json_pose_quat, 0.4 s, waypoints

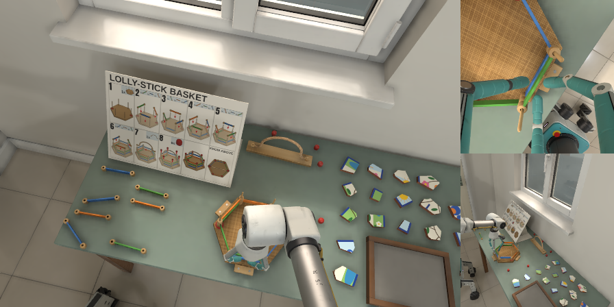R 477 -351 70, -2 0 -100, -99 -14 2, 22, tips 0 -19 198, 14 9 199, -14 9 199. Base. Camera 287 -320 972, 46 12 -88, 36 -93 6
{"arm": {"position": [0.477, -0.351, 0.070], "rotation": [0.008, 0.755, -0.655, -0.009], "gripper": 0.022, "thumb": [0.000, -0.019, 0.198], "index": [0.014, 0.009, 0.199], "middle": [-0.014, 0.009, 0.199]}, "base": [0.000, 0.000, 0.000]}

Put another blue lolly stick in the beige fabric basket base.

{"arm": {"position": [0.448, -0.198, 0.084], "rotation": [0.003, 0.789, -0.614, -0.007], "gripper": 0.027, "thumb": [0.000, -0.019, 0.199], "index": [0.017, 0.010, 0.199], "middle": [-0.017, 0.010, 0.200]}}
